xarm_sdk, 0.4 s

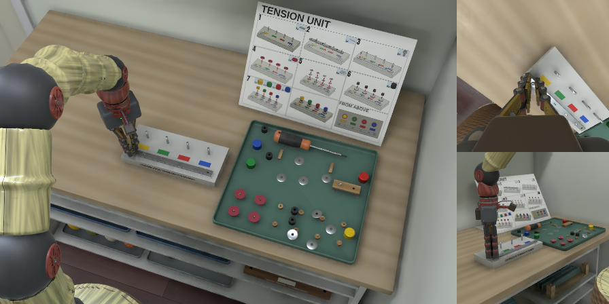R 485 296 53, -1 0 -100, 91 -41 -1, 8. Camera 35 -401 1153, 44 35 -83, 60 -80 -3
arm.set_servo_cartesian([485.5, 295.7, 52.7, -179.6, 0.2, 65.5])
arm.set_gripper_position(49)

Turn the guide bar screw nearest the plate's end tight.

arm.set_servo_cartesian([489.2, 291.4, 51.9, -179.7, 0.4, 15.1])
arm.set_gripper_position(33)
